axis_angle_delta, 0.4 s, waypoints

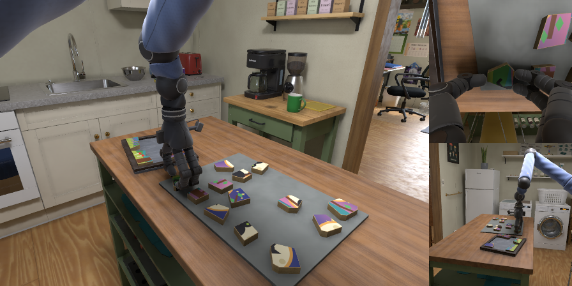R 588 -43 24, 0 -2 -100, -10 -99 2, 50, tips 0 -37 160, 15 36 162, -15 35 162. Base. Camera 259 -584 403, 60 70 -39, 76 -65 0

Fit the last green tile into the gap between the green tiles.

gripper: 2.8; thumb: 0.0 0.8 -0.2; index: 0.0 -0.5 -0.2; middle: 0.0 -0.4 -0.2
base: 0.0 0.0 0.0
